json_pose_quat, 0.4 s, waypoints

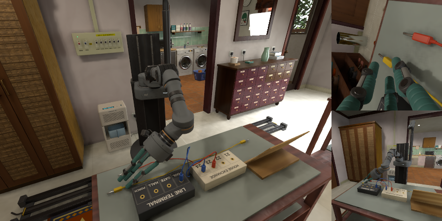R 751 -143 49, 19 -77 -61, -91 8 -40, 27. Base. Camera 1175 -50 521, -89 13 -44, 17 98 -4
{"arm": {"position": [0.751, -0.143, 0.049], "rotation": [0.172, 0.541, -0.716, 0.406], "gripper": 0.027}, "base": [0.000, 0.000, 0.000]}

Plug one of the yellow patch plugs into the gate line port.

{"arm": {"position": [0.756, -0.164, 0.035], "rotation": [0.171, 0.541, -0.716, 0.406]}}
